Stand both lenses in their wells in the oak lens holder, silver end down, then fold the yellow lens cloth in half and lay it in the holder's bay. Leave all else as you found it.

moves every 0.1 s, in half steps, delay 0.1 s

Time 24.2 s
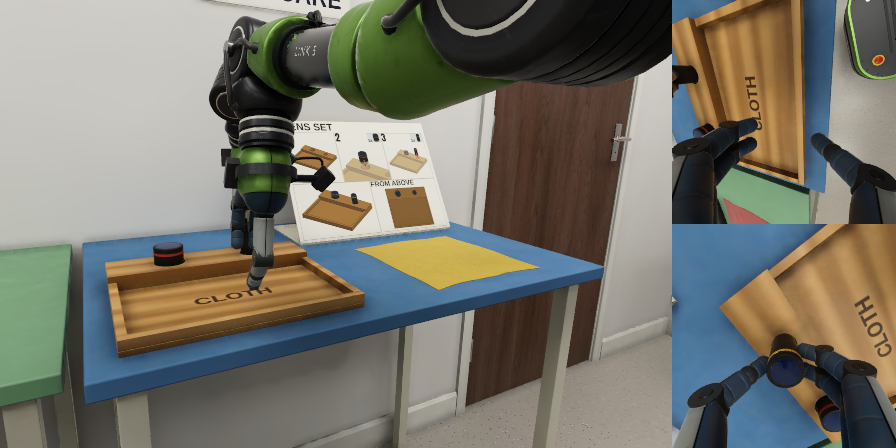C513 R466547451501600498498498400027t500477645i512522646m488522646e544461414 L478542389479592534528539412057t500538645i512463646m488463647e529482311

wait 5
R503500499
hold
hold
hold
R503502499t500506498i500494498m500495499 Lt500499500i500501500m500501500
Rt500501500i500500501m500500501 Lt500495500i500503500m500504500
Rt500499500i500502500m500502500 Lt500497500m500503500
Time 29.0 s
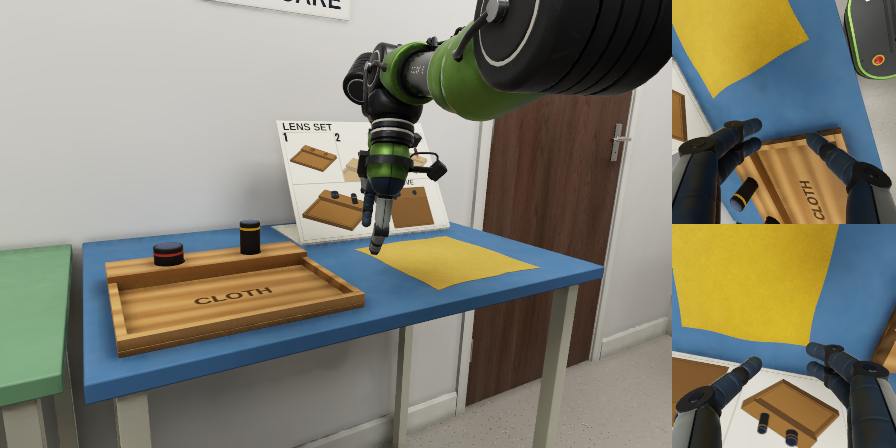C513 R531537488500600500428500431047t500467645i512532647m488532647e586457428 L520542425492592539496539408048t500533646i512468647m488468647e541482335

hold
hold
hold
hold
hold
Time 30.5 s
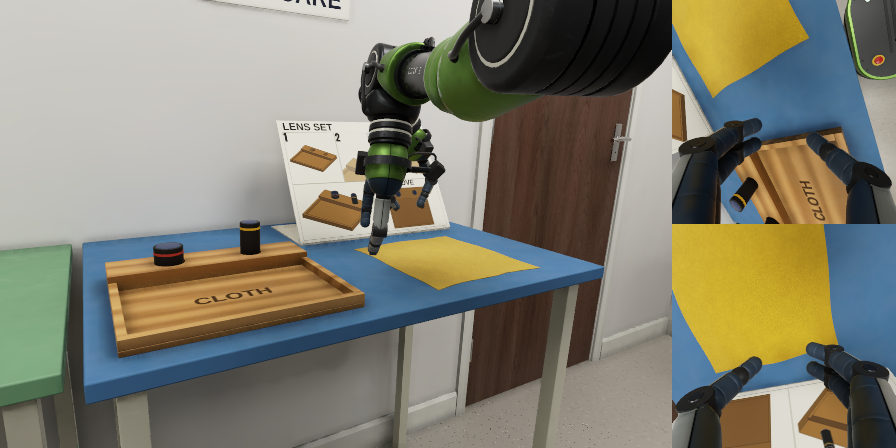C513 R546542487500600500403500476047t500467645i512532647m488532647e593461430 L519542425492592539497539408048t500533646i512468647m488468647e541482335

R589524495500582500500 L514506523494492500500
R589524495500580502500 L526514548488482497500
R589526495505578508500 L542524582489468493500
R589526495513574517500 L554532605489458489500
R589526493516574521500 L564536624485450485500
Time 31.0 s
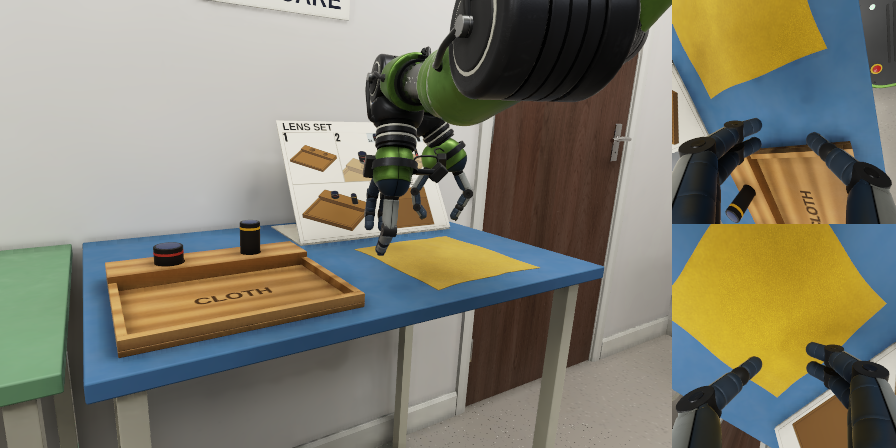C513 R563547487496600504405495530047t500467645i512532647m488532647e605468429 L524546435490594532511533406048t500533646i512468647m488468647e539483348

R587524491514574521500 L566538628478448480500
R577522492509570517500 L557538613468454479500
R567524495503566510500 L545538592462462479500
R556526497498562504500 L533540569459470481500
R548534498490560499500 L522548546469478485500
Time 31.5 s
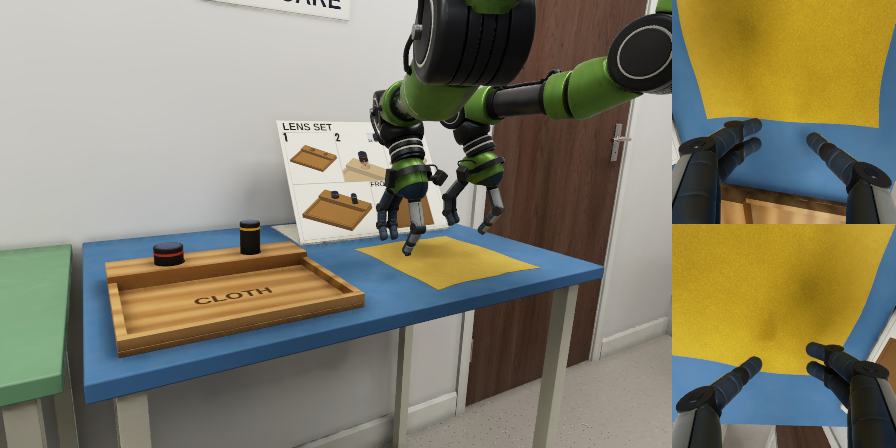C513 R578552486490599513430484570047t500467645i512532647m488532647e619476421 L535554457495599509542511410048t500533646i512468647m488468647e536475384

R538540497483556493500 L514548525481484488500
R526542500477540488500 L507536509491490493500
R516538499477524486500
R506524498483510491500
hold
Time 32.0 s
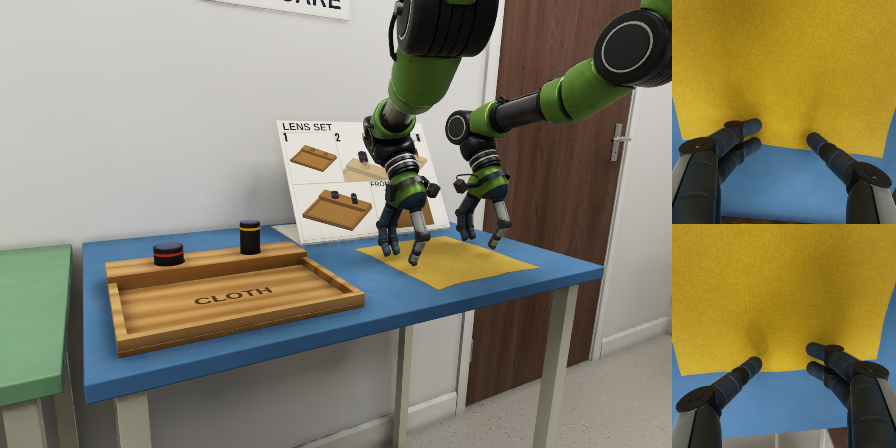C513 R583560486499600502451498587047t500467645i512532647m488532647e616471431 L537561460500600500549500413048t500533646i512468647m488468647e535467397

hold
hold
hold
hold
hold
hold
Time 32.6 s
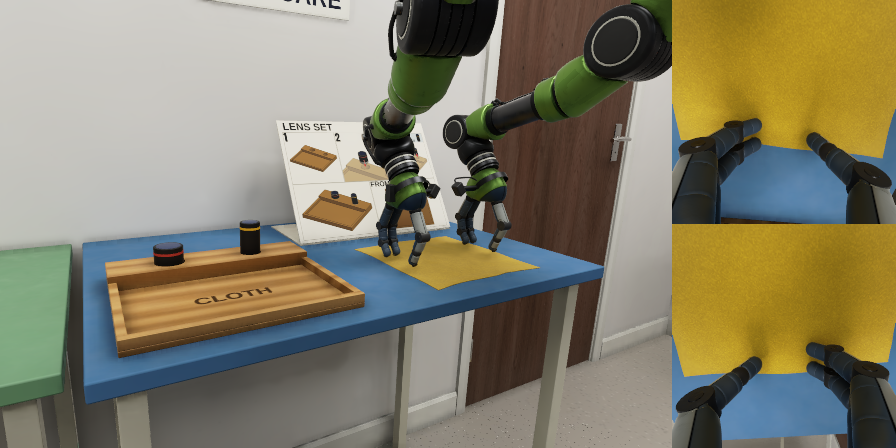C513 R583561486500600500451500587047t500467645i512532647m488532647e615470433 L537561460500600500549500413048t500533646i512468647m488468647e535467397

R498498498 L498498498
hold
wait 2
R502504496 L502504496
R504508496 L504508494
R504512496 L504512494
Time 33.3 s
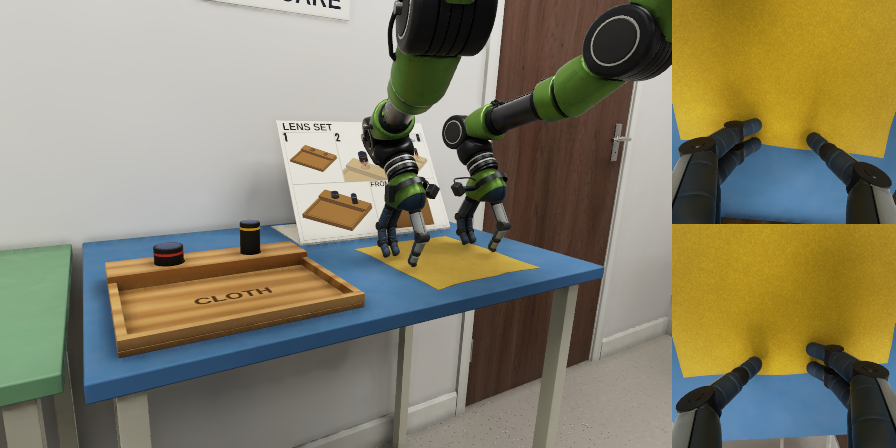C513 R583561486500600500451500587047t500467645i512532647m488532647e615470433 L537561460500600500549500413048t500533646i512468647m488468647e535467397

R502510498 L502510496
hold
hold
L500500498
hold
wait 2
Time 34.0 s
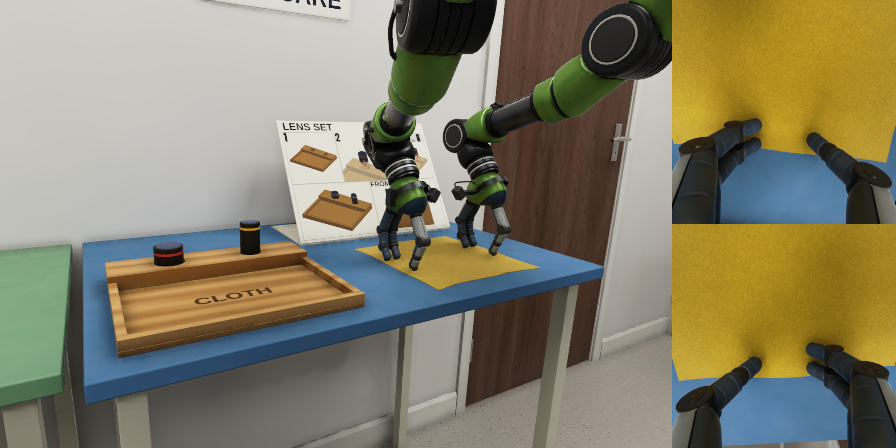C513 R583563486500600500451500587047t500467645i512532647m488532647e614469434 L537563460500600500549500413048t500534646i512468647m488468647e535466398

Rt500505500i500495500m500495500 Lt500494500i500505500m500505500
hold
Ri500495500 Li500505500m500505500
Rt500505500i500495500m500495500 Lt500494500i500505500m500505500
Rt500505500i500495500m500495500 Lt500494500i500505500m500505500
Rt500505500i500495500m500495500 Lt500494500i500505500m500505500
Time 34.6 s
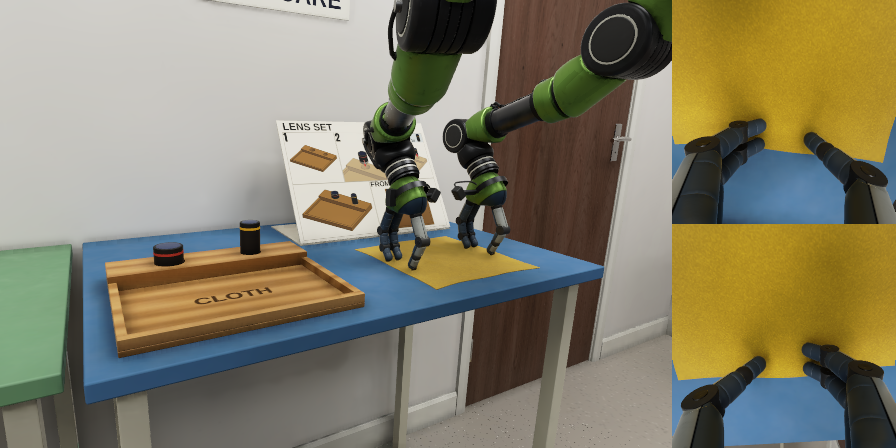C513 R583563486500600500451500587036t500473645i512526647m488527647e614469434 L537563460500600500549500413039t500530646i512474647m488473647e535466398

Rt500505500i500494500m500495500 Lt500499499i500505500m500505500
Rt500505500i500494500m500495500 Li500505500m500505500
Rt500505500i500494500m500495500 Li500505500m500506500
Rt500505500i500494500m500495500 Li500505500m500506500
Rt500505500i500493499m500495500 Li500506500m500506500
